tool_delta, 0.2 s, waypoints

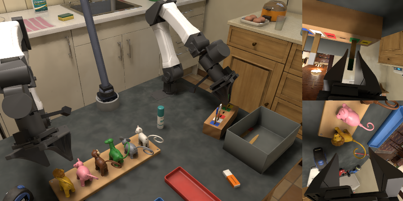R -251 511 469, 32 85 -42, 92 -39 -9, 75. L 298 552 813, 61 65 -45, 59 0 81, 22. Camera 637, 0 56 83, 100 0 0

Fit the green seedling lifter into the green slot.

R500500500 L501501489
